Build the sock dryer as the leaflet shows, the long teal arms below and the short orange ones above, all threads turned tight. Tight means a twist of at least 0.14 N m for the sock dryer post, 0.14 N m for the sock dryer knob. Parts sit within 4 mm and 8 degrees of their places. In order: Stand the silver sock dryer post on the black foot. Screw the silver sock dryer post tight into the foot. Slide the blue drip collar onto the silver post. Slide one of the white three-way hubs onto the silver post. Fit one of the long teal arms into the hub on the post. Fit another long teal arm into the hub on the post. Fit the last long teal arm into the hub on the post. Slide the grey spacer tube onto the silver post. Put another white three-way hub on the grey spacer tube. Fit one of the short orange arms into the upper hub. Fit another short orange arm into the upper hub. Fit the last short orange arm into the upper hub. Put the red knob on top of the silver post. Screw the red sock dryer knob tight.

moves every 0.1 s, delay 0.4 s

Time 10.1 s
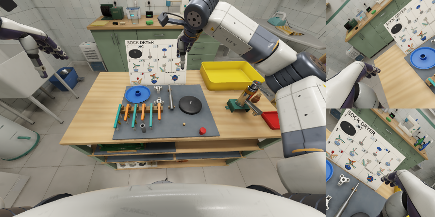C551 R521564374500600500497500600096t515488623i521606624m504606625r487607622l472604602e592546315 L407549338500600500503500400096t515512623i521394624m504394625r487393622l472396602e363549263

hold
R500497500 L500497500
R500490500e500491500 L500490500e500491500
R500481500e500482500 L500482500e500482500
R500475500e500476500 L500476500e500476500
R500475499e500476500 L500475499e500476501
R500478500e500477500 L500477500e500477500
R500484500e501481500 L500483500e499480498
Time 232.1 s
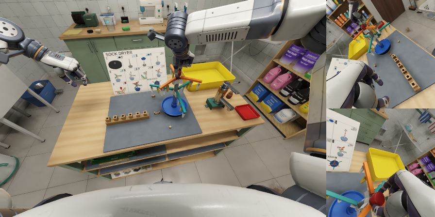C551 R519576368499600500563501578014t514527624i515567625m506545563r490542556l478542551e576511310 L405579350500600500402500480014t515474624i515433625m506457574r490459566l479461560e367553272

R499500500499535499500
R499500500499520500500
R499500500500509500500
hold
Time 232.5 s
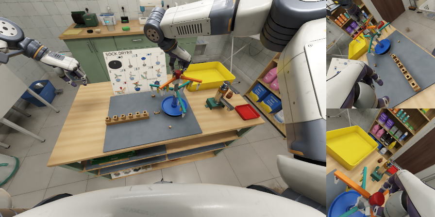C551 R519576368499600501599500515014t514527624i515567625m506545563r490542556l478542551e558513314 L405579350500600500402500480014t515474624i515433625m506457574r490459566l479461560e367553272

hold
hold
Rt502509498i501491498
Rt500502500i500498500
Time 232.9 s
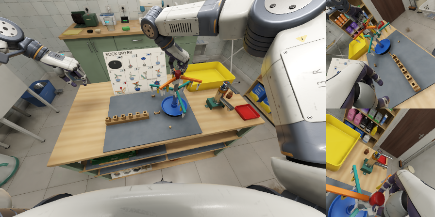C551 R519576368499600501600501497014t514527624i515567625m506545563r490542556l478542551e554515315 L405579350500600500402500480014t515474624i515433625m506457574r490459566l479461560e367553272

Rt500498500i500502500
Rt500496500i500503500
Ri500503500
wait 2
Rt500498500m500499504r500500503l500499503
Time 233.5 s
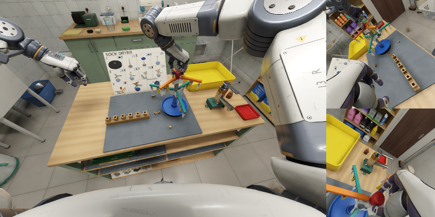C551 R519576368500600501600500497017t514525624i515570625m506545563r490542556l478542551e554515315 L405579350500600500402500480014t515474624i515433625m506457574r490459566l479461560e367553272

R500500500500496500500t501498500i501501500m500499506r500499504
R500500500500486500500m500500506r500498507l501498506
R501500500500473500500i500501500m500500506l500499503e516488494
R501499500500459500500i500501500m500500506r500500504l500500503
R501499500500450500500r500500502l500500502
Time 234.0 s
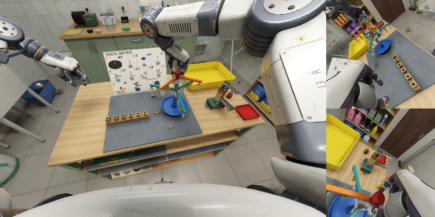C551 R519576368500600500600500497020t514522624i515571625m506544565r490542557l478541552e555515315 L405579350500600500402500480014t515474624i515433625m506457574r490459566l479461560e367553272

R500499500500446500500r500500502e544489488
R501500500500445500500
R500500500500445500500r500500502l501500501
R500501500500446501500e551509487
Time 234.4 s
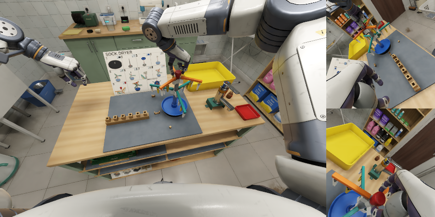C551 R519576368500600500592500540022t515521624i515573625m506544573r490541564l478540557e565510312 L405579350500600500402500480014t515474624i515433625m506457574r490459566l479461560e367553272

R500500500500446501500
R501500500500446501500l500499501
R501500500500449501500e539523491
R501500501500452501500
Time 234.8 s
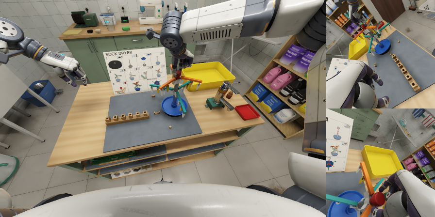C551 R518576368500600499537500593022t515521624i515573625m506544574r490540566l478540558e584511307 L405579350500600500402500480014t515474624i515433625m506457574r490459566l479461560e367553272

R500500501500455501500
R500501501500455501500
R501501502500455501500e508543510
R501501502500455501500
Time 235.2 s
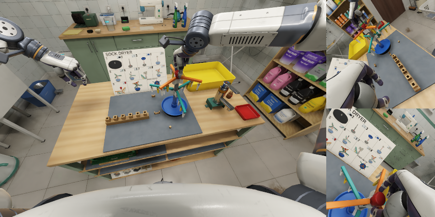C551 R518576367501600499465501594022t515521624i515573625m506544574r490540566l478539560e600519303 L405579350500600500402500480014t515474624i515433625m506457574r490459566l479461560e367553272

R501501501499453500500
R500500500500449500500
R499500500500446500500
R499501500500444500500e455511524
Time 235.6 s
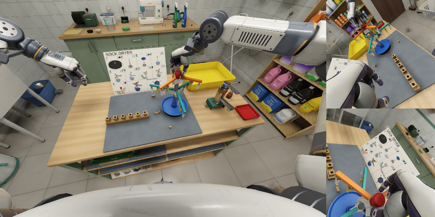C551 R519576368500600500416500554022t515521624i515573625m506544574r490540566l478539560e604534306 L405579350500600500402500480014t515474624i515433625m506457574r490459566l479461560e367553272

R499501500500448500500
R499500500500458500500
R500500499500470499500
R500500499500484499500
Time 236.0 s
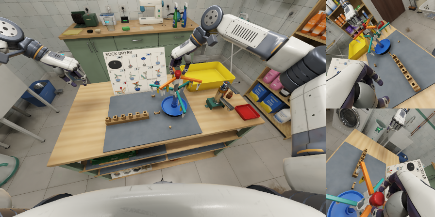C551 R519576368500600500401500485022t515521624i515573625m506544574r490540566l478539560e591542315 L405579350500600500402500480014t515474624i515433625m506457574r490459566l479461560e367553272

hold
hold
hold
Rt500501500i500499500
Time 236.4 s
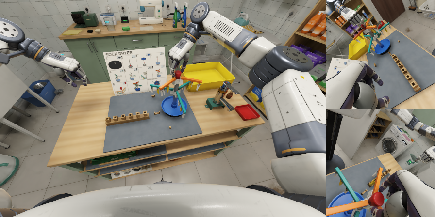C551 R519577367499600500423500437022t515521624i515573625m506544574r490540566l478539560e577543320 L405580350500600500402500480014t515474624i515433625m506457574r490459566l479461560e367553272

Rt500504500i500496500
hold
Ri500496500
Rt500498500i500496500
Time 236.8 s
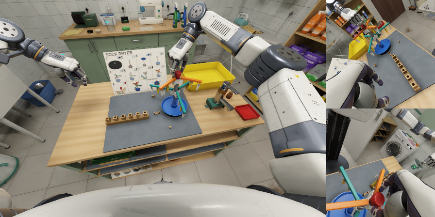C551 R519577367500600500424500435022t515521624i515573625m506544574r490540566l478539560e577543320 L405579350500600500402500480014t515474624i515433625m506457574r490459566l479461560e367553272

Ri500496500
R500500500i499496500
Rt500500501i500499500
Rt501514497i502487496m500500499r500500498l501501499
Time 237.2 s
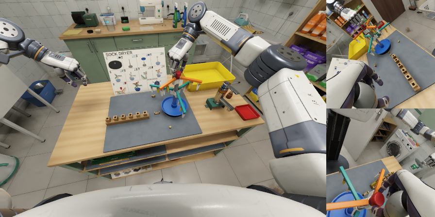C551 R519577368500600500424500435017t515524624i515569625m506544574r490540566l478539560e577543320 L405580350500600500402500480014t515474624i515433625m506457574r490459566l479461560e367553272

Rt502526493i504476491m500500497r500500497l501501497
Rt503532488i505469486
Rt503530489i505470487m500500497r500500497l501500497
R500500500500501499500t503531488i505469486m500500497r500500497
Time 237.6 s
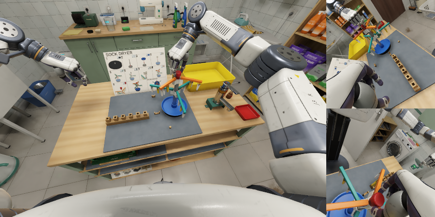C551 R519577367500600500424500435016t515524624i516566625m506544574r490540566l478539559e577543320 L405580350500600500402500480014t515474624i515433625m506457574r490459566l479461560e367553272

R500500500500512499500t503531489m500500497l500500498e513497496
R500500501500528500500m500500497r500500497l500500498
R501500500500539500500
R501500500500543501500m500500497r500501497l500501498e544498482
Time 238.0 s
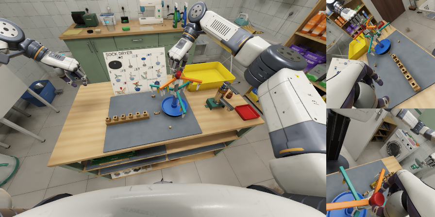C551 R519577368500600500424500436013t515526624i516565625m507544570r490540562l479540556e577543320 L405580350500600500402500480014t515474624i515433625m506457574r490459566l479461560e367553272

R501500500500543501500
R501500500500544500500t506531488m500500497r500501497l500501498e534487480
R500500500501543500500
R500500500501543500500
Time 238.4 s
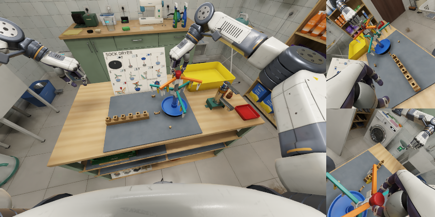C551 R518576368501600500402501478013t513526624i516565625m507544567r490540559l479540554e591542315 L405579350500600500402500480014t515474624i515433625m506457574r490459566l479461560e367553272

R501500500500543500500t506531488m500501499r500501499l500501499
R500500500500543500500e507474488
R500500499501543500500
R500500499501544500500
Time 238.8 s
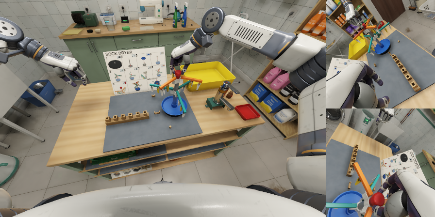C551 R519576368501600500408501538013t514526624i516565625m507544564r490541557l478541552e602536307 L405579350500600500402500480014t515474624i515433625m506457574r490459566l479461560e367553272

R500501499500543500500
R500501499500543499500e478475504
R499500499500543499500
R499500499500543499500t507530489i504470487r500501499
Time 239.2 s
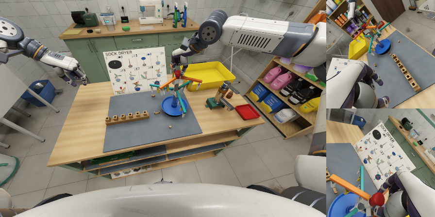C551 R519576368500600499446500584013t513527624i516565625m507545563r490542556l478542551e603526304 L405579350500600500402500480014t515474624i515433625m506457574r490459566l479461560e367553272

R499500499500534499500
R499500499500523499500
R499500499500515499500t508530488i503469486e484493504
R499500499500512499500
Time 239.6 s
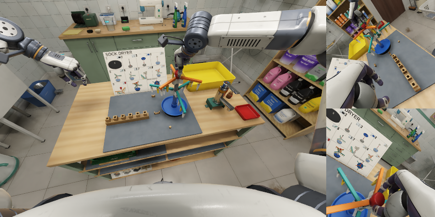C551 R519576368499600499503501600013t513527624i517565625m507545563r490542556l478542551e593518306 L405579350500600500402500480014t515474624i515433625m506457574r490459566l479461560e367553272

R498500499500511499500
R499500499500511499500
R499500499499511499500
R499500500499511499500t508531488
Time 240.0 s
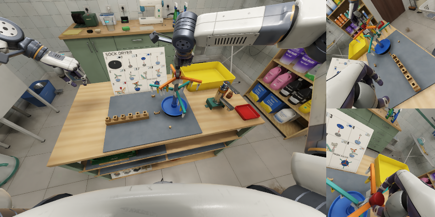C551 R519576368499600500529500596013t514527624i517565625m507545563r490543555l478542551e587515308 L405579350500600500402500480014t515474624i515433625m506457574r490459566l479461560e367553272

R498500500500512500500
R498500499500512500500
R499500499500512500500e487496502
R498500500499511499500
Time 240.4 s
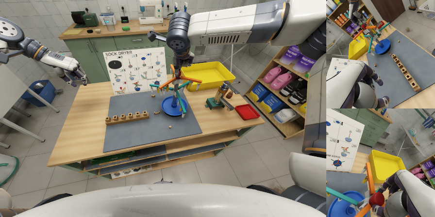C551 R519576368500600500544500590013t514527624i517565625m507545563r490543555l478542551e583515309 L405579350500600500402500480014t515474624i515433625m506457574r490459566l479461560e367553272

R498500500500511499500
R499500500500511500500
R499500499500511500500t509531488
R498500500499512500500
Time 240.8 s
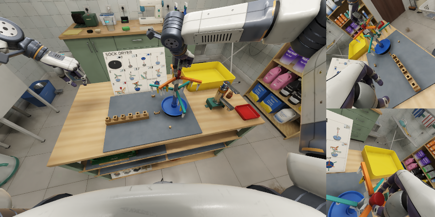C551 R519576368499600500557500582013t514527624i517565625m507545563r490543555l478542551e578513310 L405579350500600500402500480014t515474624i515433625m506457574r490459566l479461560e367553272

R498500500499512499500
R498500500500512499500
R498500499500509500500
R499500500500506500500t510531488i504470487
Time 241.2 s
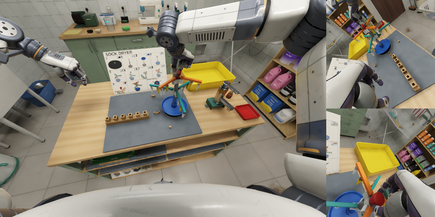C551 R519576368499600500570500572013t514527624i517565625m507545563r490543555l478542551e575514311 L405579350500600500402500480014t515474624i515433625m506457574r490459566l479461560e367553272

R499500500499505500500
R498500500499504499500
R498500500500504500500
R499500500500504500500
